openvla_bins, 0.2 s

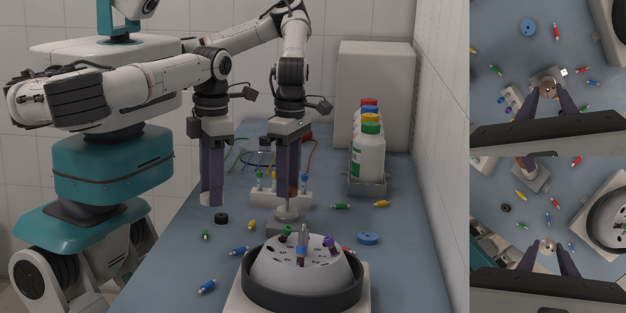R -46 76 1219, -1 95 31, 34 29 -89, 45. L 117 69 1379, 0 95 30, -49 26 -83, 45. Base. Camera 589, 1 -95 -31

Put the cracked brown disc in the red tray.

128 128 128 128 128 128 70 130 110 146 128 117 124 70 128 128 128
